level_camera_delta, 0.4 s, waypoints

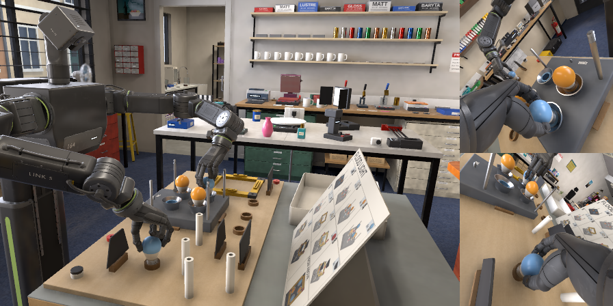R -168 408 708, 0 100 0, 81 0 59, 38, tips 13 14 104, 21 64 105, 5 65 105, -8 36 47, -18 35 43. L -60 369 1018, 0 100 0, 58 0 82, 38, tips 13 -14 104, 21 -64 105, 5 -64 105, -8 -35 47, -18 -34 43. Base. Camera 476, 1 26 97, 100 -3 0

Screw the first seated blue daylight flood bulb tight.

R500500500501500500485t501516497i498491498m500492498r500499501l501499500 L500499500500501500486t499498500i500501500m500501500r500501500l500500500 B500500500
